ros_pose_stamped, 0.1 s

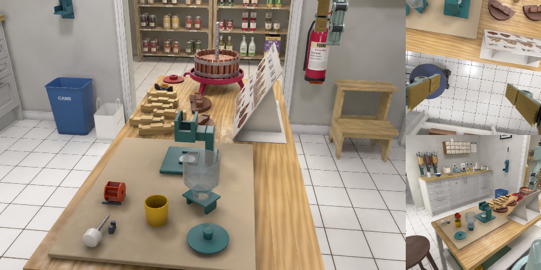R 349 -571 360, 0 0 -100, 0 -100 0, 159. Camera 597 487 569, 8 -89 -45, -100 -9 1
pose: {position: {x: 0.3495, y: -0.5711, z: 0.3596}, orientation: {x: 1.000, y: 0.000, z: -0.002, w: 0.000}}
gripper: {position: 0.1592}

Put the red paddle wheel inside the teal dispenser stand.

pose: {position: {x: 0.3782, y: -0.5544, z: 0.3506}, orientation: {x: 1.000, y: 0.000, z: -0.015, w: -0.003}}
gripper: {position: 0.1193}
